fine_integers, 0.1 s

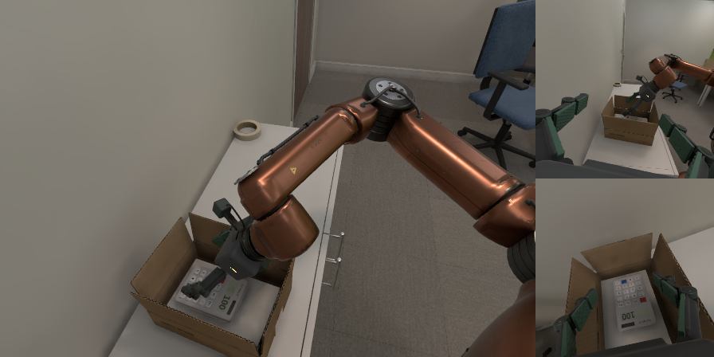R 677 -180 163, 67 -7 -74, -10 -99 0, 114. L 681 114 372, 4 -97 -22, -98 1 -21, 138. Camera 441 138 751, 20 -70 -68, -97 -26 -2
67659,-18012,16293,28942,-1491,11123,11385,68122,11424,37184,12811,-15250,12610,13800

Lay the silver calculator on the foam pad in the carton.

65341,-20035,23053,29103,-372,11639,13800,68071,11386,37172,12818,-15265,12606,13799
